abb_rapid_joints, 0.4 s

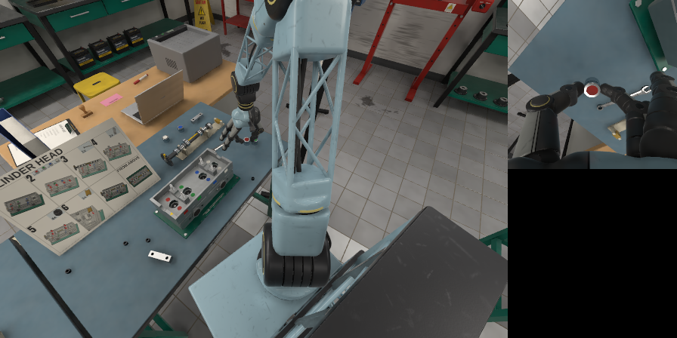R joints 38 26 15 118 -11 37 -82, 570 -242 92, 1 0 -100, 40 92 0, 26, tips 0 -26 175, 30 105 171, 0 23 177, -30 108 170. Torso joints 476. Base. Camera 0 157 780, 48 -37 -79, -61 -79 0
MoveAbsJ [38.4,25.6,15.5,118.0,-10.5,37.3,-82.4], vmax, fine, tool0;
g_MoveTo 25.8;
Set_thumb [0.0,-26.0,175.1];
Set_index [30.3,105.3,171.4];
Set_middle [0.0,23.1,177.4];
Set_ring [-30.3,107.9,170.3];
Set_torso [475.9];
Set_base [0.0,0.0,0.0];

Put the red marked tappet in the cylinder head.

MoveAbsJ [34.0,15.8,15.9,121.0,-5.6,43.8,-70.0], vmax, fine, tool0;
g_MoveTo 10.9;
Set_thumb [0.0,-18.6,173.0];
Set_index [30.3,95.1,175.9];
Set_middle [0.0,10.0,172.9];
Set_ring [-30.3,104.2,172.0];
